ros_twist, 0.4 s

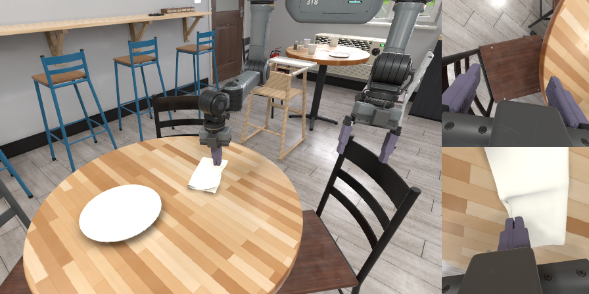R 425 -329 827, 0 6 -100, -2 -100 -6, 1. L 519 70 970, 29 -12 -95, -2 -99 11, 94. Base. Camera 1142 -162 1330, -83 -18 -52, -21 98 0

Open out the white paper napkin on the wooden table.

right_twist: {linear: {x: 0.000, y: 0.000, z: 0.000}, angular: {x: 0.00, y: 0.00, z: 0.00}}
right_gripper: {position: 0.026}
left_twist: {linear: {x: 0.000, y: 0.000, z: 0.000}, angular: {x: 0.00, y: 0.00, z: 0.00}}
left_gripper: {position: 0.094}
cmd_vel: {linear: {x: 0.000, y: 0.000}, angular: {z: 0.000}}
